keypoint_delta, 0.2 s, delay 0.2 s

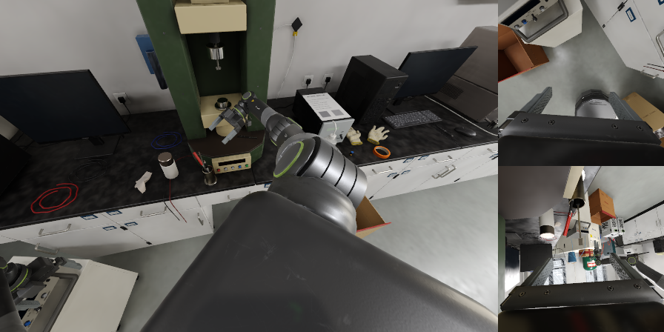R -139 502 594, -70 46 -54, 60 -2 -80, 110. L -618 663 46, 0 100 0, 55 0 84, 110. Camera 786, 0 78 63, 100 0 0

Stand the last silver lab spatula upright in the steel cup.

R500499501500499499501499499 L500500500500500500500500500
